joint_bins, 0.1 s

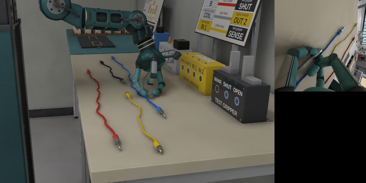R joints -6 -11 95 -20 -63 148, 331 -100 839, -14 -65 -75, -80 -37 47, 21, tips 0 -17 145, -19 -11 99, -16 9 152. Torso joints 811. Base. Camera 65 -1067 1145, 21 93 -29, 98 -22 1

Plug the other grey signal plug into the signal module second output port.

125 128 129 127 126 131 38 128 128 128 128 128 128 128 128 128 128 128 128 128
